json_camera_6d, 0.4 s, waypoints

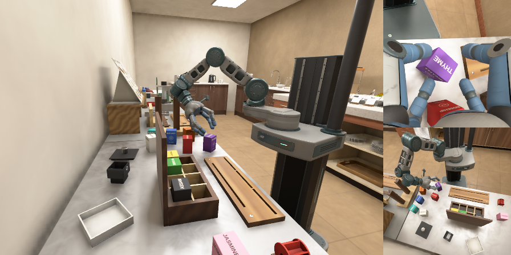R 79 4 922, 58 80 -17, -55 22 -80, 68, tips 0 -44 157, 43 0 157, 0 43 158, -43 0 157. Camera 376, 2 -96 -28
{"arm": {"position": [0.079, 0.004, 0.922], "rotation": [0.602, -0.558, -0.570, -0.553, 0.224, -0.803], "gripper": 0.068, "thumb": [0.000, -0.044, 0.157], "index": [0.043, 0.000, 0.157], "middle": [0.000, 0.043, 0.158], "ring": [-0.043, 0.000, 0.157]}}

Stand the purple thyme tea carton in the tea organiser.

{"arm": {"position": [0.077, 0.038, 0.930], "rotation": [0.611, -0.551, -0.568, -0.547, 0.224, -0.807], "gripper": 0.068, "thumb": [0.000, -0.044, 0.157], "index": [0.043, 0.000, 0.157], "middle": [0.000, 0.044, 0.157], "ring": [-0.043, 0.000, 0.157]}}
